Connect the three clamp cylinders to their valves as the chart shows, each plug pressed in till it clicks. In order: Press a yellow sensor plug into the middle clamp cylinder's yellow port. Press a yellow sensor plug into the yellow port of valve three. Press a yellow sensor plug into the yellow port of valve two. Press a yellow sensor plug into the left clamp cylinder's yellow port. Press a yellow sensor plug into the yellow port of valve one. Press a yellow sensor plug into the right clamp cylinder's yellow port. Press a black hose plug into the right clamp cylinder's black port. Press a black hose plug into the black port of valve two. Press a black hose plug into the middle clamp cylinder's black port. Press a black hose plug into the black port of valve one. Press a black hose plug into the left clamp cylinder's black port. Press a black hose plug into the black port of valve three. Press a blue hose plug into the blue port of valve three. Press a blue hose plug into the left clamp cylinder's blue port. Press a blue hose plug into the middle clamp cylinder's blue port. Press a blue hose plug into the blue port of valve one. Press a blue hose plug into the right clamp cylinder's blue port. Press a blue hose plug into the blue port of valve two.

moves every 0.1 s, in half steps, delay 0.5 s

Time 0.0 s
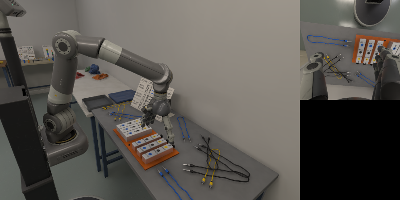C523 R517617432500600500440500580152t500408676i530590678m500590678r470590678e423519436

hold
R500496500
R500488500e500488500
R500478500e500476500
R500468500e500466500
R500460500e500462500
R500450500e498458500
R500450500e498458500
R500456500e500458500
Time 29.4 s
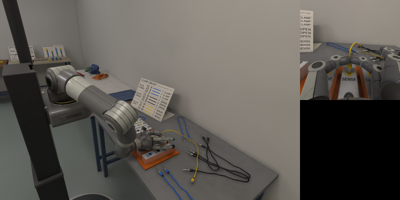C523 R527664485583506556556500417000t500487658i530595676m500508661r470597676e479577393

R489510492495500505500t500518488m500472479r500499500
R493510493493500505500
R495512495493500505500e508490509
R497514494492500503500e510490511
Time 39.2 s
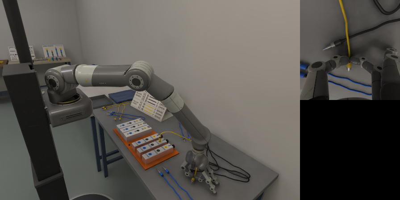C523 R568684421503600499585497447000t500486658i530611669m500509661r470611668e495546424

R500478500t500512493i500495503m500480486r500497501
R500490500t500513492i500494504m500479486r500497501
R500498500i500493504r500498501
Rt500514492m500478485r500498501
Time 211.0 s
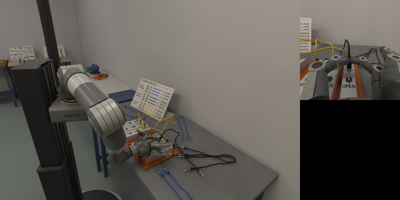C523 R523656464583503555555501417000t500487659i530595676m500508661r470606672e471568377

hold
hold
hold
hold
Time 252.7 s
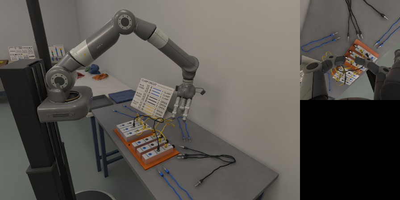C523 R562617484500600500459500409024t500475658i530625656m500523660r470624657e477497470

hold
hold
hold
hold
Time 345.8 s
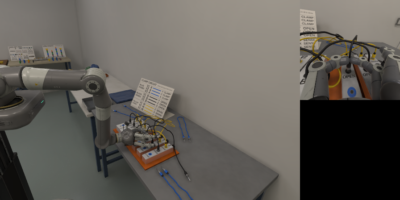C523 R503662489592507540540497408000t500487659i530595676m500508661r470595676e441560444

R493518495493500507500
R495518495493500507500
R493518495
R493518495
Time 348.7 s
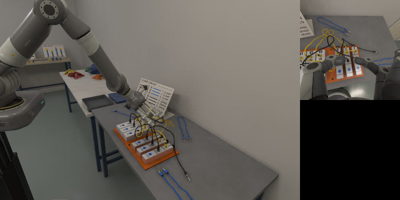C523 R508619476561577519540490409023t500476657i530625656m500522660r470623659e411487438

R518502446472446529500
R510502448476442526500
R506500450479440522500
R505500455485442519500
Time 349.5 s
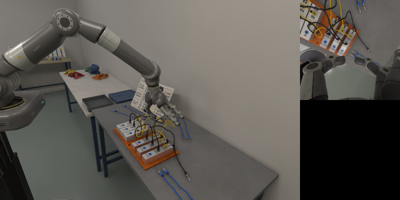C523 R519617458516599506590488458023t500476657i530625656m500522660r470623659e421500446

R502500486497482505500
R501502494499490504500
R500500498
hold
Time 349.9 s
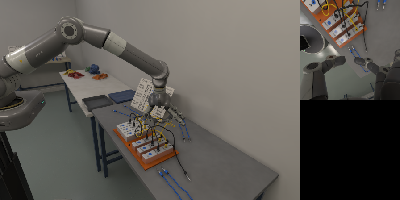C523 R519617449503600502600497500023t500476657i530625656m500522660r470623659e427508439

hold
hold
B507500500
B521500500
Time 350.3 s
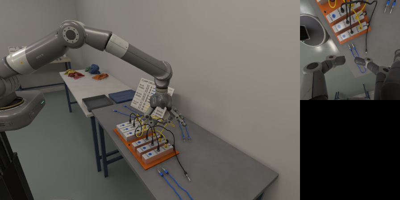C523 R520617447500600500600500510023t500476657i530625656m500522660r470623659e429510438

B536500500
B547500500
B551500500
B549500500
B540500500
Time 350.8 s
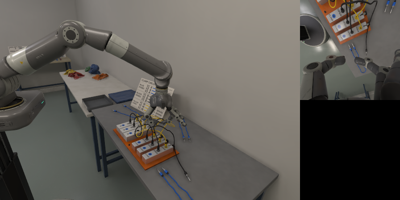C523 R520617447500600500600500509023t500476657i530625656m500522660r470623659e430510439

R498498498 B527500500
hold
hold
hold
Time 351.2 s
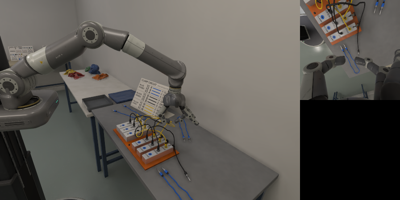C523 R539617451500600500600500509023t500476657i530625656m500522660r470623659e448510443

hold
hold
hold
hold
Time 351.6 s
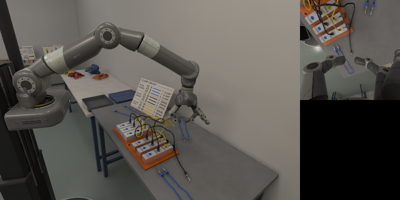C523 R552617454500600500600500509023t500476657i530625656m500522660r470623659e460510445

R505498483500496500500
R514502463500494498500
R521510442498490498500
R523520429498488498500
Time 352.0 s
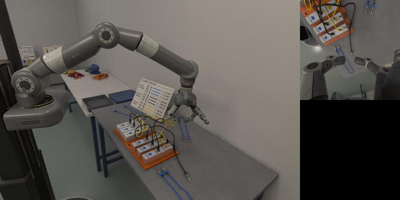C523 R551617454500600500600500509023t500476657i530625656m500522660r470623659e460510445

R526540423498486498500
R528564421498484498500
R525586431498486500500
R518600448500488500500
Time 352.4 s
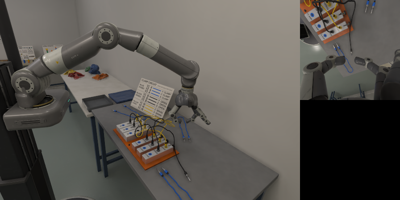C523 R552617450501600500599499512023t500476657i530625656m500522660r470623659e460510443

R511608470500490500500
R506606485502494500500
R503596495502496500500
R500586500
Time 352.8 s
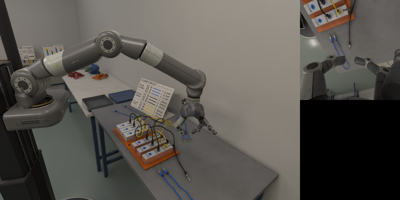C523 R558628432501600498597499524023t500476657i530625656m500522660r470623659e467524434

R500572502
R500558502502500498500
R500542500
R500530498
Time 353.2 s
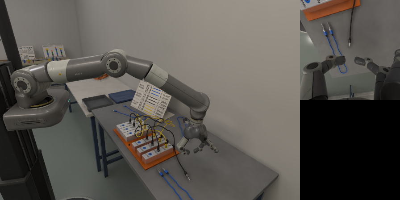C523 R560648425500600499595501530023t500476657i530625656m500522660r470623659e471538430

R500514500
hold
hold
hold
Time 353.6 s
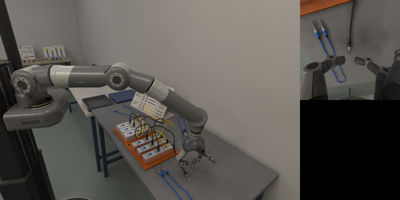C523 R561665426500600500595501531023t500476657i530625656m500522660r470623659e473550430

R500500500
hold
hold
R496514511
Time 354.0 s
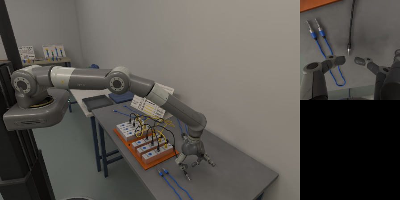C523 R560669425500600500595500531023t500476657i530625656m500522660r470623659e473553430

R492530524502500498500
R489540532501502496500
R489542530
R490546524
R495546517502500498500
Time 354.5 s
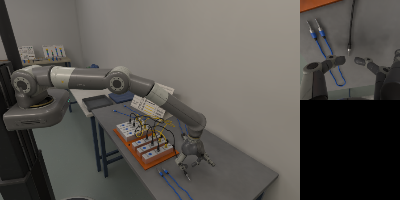C523 R560669425500600500595500531023t500476657i530625656m500522660r470623659e473553430

R499536508
R500524500
R500512500
hold
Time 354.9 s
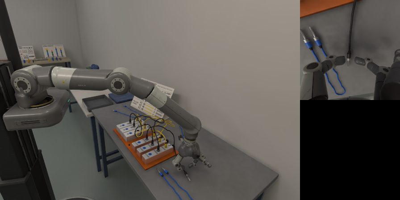C523 R558679432502600501595498530023t500476657i530625656m500522660r470623659e473557433

R500500500
hold
hold
hold
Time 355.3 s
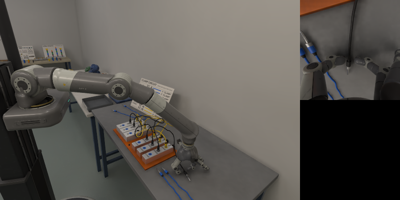C523 R558685433503600501595497530023t500476657i530625656m500522660r470623659e473561433

hold
R500498500t500504500m500495500
hold
R500498498m500495500
Rt500503500m500495500
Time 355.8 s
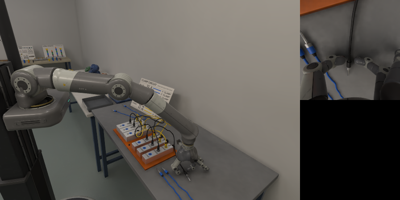C523 R558686433503600501595497530023t500476657i530625656m500522660r470623659e473562433

Rt500503500m500495500
Rt500503500m500495500
Rt500504500m500495500
Rt500504500m500495500
Rt500504500m500495500
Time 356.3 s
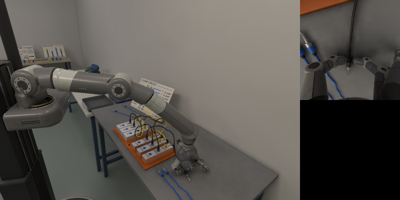C523 R558685433503600501595497530015t500479657i530625656m500517660r470623659e473561433

Rt500504500m500496500
Rt500499500m500499500
Rt500505497i500497503m500490494r500499500
Rt500511493i500493506m500482487r500496503
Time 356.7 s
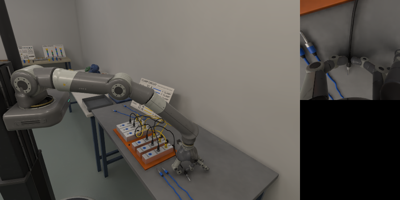C523 R558685433503600501595497530006t500482658i530625656m500512660r470623659e473561433

Rt500516490i500493506m500476482r500493506
Rt500516490i500492506m500476483r500493505
Rt500516490i500492506m500475482r500495504
Ri500492506r500495503
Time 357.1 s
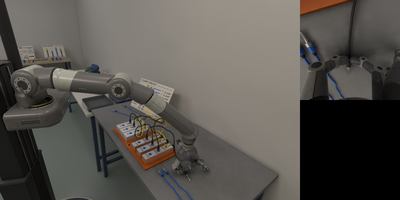C523 R558685433503600501595497530002t500484658i530625656m500509661r470623659e473561433

Rt500516490i500492505r500494504
Ri500492505
Ri500492505r500494504
Rt500517489i500492505m500474481
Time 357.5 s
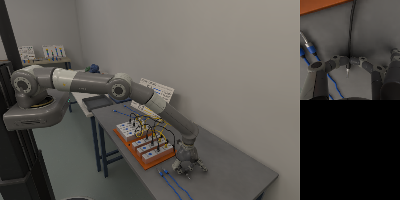C523 R558685433503600501595497530000t500485658i530617663m500508660r470613667e473561433

Ri500492505
Ri500493504r500498501
hold
R498496500
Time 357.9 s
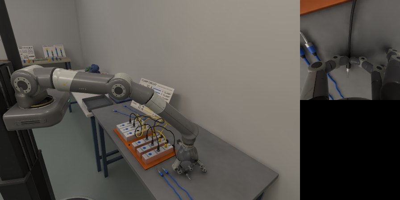C523 R558685433503600501595497530000t500486658i530607670m500508660r470608670e473561433

R498486500i500496502r500498501
R500470500
R502454500i500498501r500498501
R500446500
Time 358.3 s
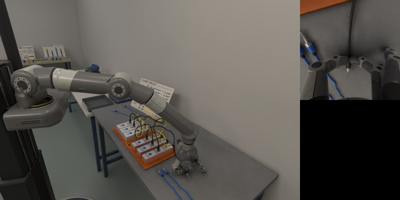C523 R558685433504600502595496530000t500486658i530602673m500508661r470605672e473561433

R500446500i500498501r500498501
R500454500
R500464500r500497501
R498478500
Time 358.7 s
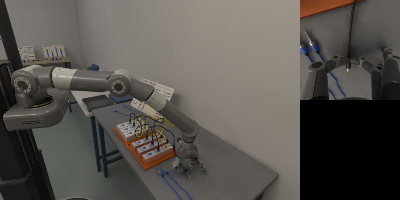C523 R558680433503600501595496530000t500486658i530599675m500508661r470603673e473557433

hold
Ri500499500r500496501
hold
hold
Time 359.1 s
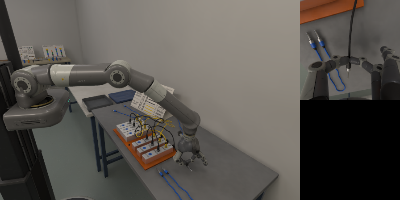C523 R558670433503600501595496530000t500486658i530597676m500508661r470601674e473547433

R500498500i500499500r500498501
hold
hold
hold
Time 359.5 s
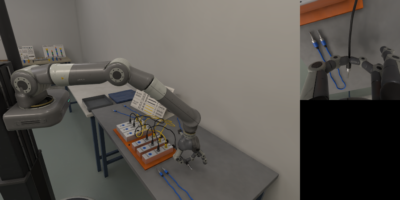C523 R558668433503600501595497530000t500486658i530596676m500508661r470597675e472545433

R504484510498504500500
R505464519498510502500
R507442531500514502500
R508426539500518500500
R512410547498524500500
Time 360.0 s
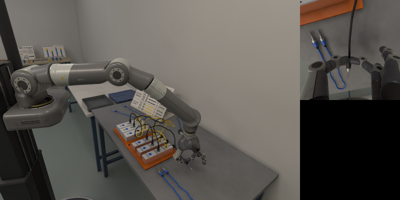C523 R558668433503600501595497530000t500486658i530595676m500508661r470594676e473545433

R511402557500530500500
R509404569502536500500
R503412579504542499500
R495428594504548501500
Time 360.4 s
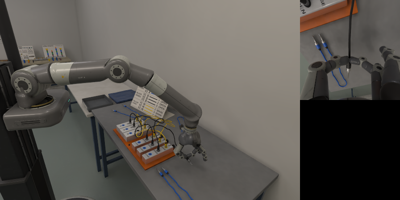C523 R559661437502600501597498523000t500486658i530595676m500508661r470594676e472541436

R487444605507552503500
R483456610509554503500
R485458606508556501500
R485464594506554499500
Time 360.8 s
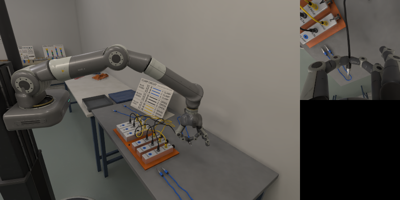C523 R561638452503600501600497496000t500486658i530595676m500508661r470594676e468528447

R487468583504546499500
R491474568504538499500
R493480556504530497500
R495484541504522497500
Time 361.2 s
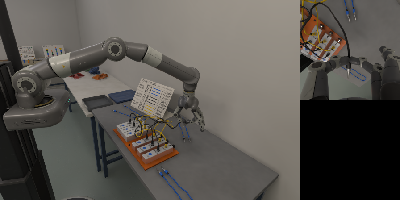C523 R559627472503600504592498462000t500486658i530595676m500508661r470594676e465524456

R495488529502516500500
R496494515
R501500504
hold
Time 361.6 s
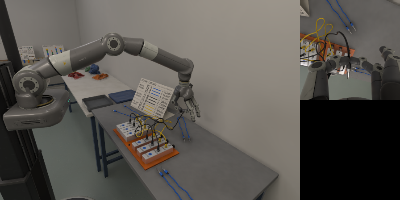C523 R556619491506600506573500431000t500486658i530595676m500508661r470594676e461521466

hold
hold
R500500500500502498500 B497500500
B487500500
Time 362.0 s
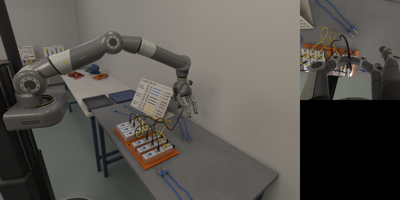C523 R555617498507600506563500423000t500486658i530595676m500508661r470594676e459520470

B472500500
B458500500
B449500500
R496496499 B445500500
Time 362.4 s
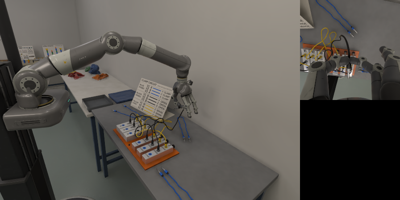C523 R556617498507600506564500423000t500486658i530595676m500508661r470594676e459521470

B445500500
B450500500
B461500501
B474500501
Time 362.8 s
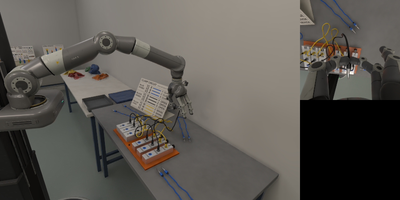C523 R545617495508600506563500422000t500486658i530595676m500508661r470594676e448520467

hold
hold
hold
hold
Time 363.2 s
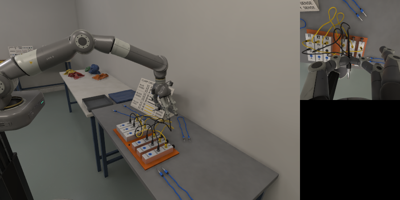C523 R519617489508599506563499422000t500486658i530595676m500508661r470594676e421520461

hold
hold
hold
hold
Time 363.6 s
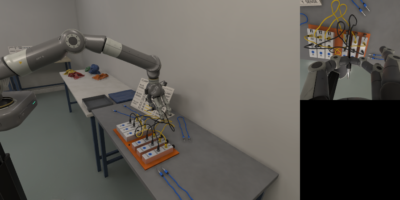C523 R515617489508599506563499422000t500486658i530595676m500508661r470594676e418520461

R494498501502500498500
R488500504505502495500
R485500506507502491500
R479502509508502489500
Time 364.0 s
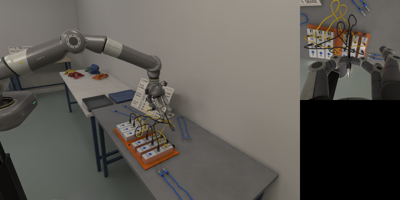C523 R515617489508600506563499422000t500486658i530595676m500508661r470594676e418520461

R470502513510506484500
R462502514509508482500
R458502515511508478500
R458504515510508474500
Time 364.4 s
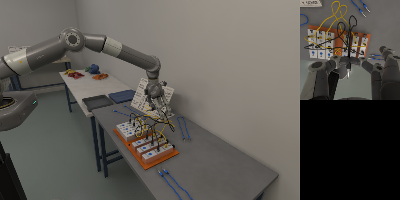C523 R514617489510599507562500422000t500486658i530595676m500508661r470594676e417517461

R454504516510510474500
R452504518512512472500
R453506520511512470500
R452506518509512470500
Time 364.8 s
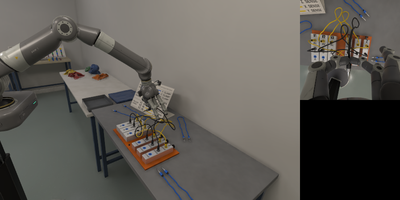C523 R508618492521597513559498420000t500486658i530595676m500508661r470594676e409505460

R453506520509510470500
R454506518509510470500
R454506518509510470500
R456508517511508468500
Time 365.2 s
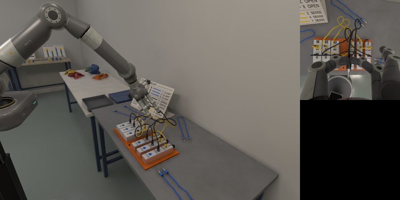C523 R498619497544588519551493414000t500486658i530595676m500508661r470594676e397491460

R458512519511504470500
R462516518514502471500
R466524518514500471500
R470532517516496471500
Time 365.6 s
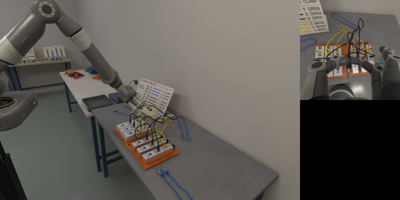C523 R489620500561576521543490410000t500486658i530595676m500508661r470594676e393488461

R476546514516492473500
R483558509516492475500e556596535
R491570506519490477500e564616532
R498580502519488477500
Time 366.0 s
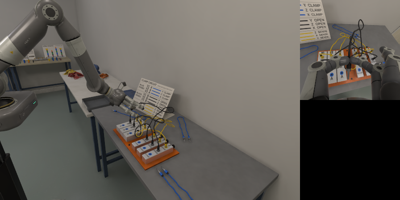C523 R480622504577559523536489408000t500486658i530595676m500508661r470594676e394490465

R513588504519488477500
R526592508517490479500
R539576516515492481500
R548552523515492481500e523602494
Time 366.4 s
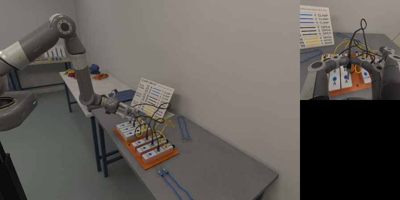C523 R474630507586540532538492408000t500486658i530595676m500508661r470594676e404506472

R550530522512496484500e510578500
R546518521508498489500
R540508520505498493500
R531506515503500495500
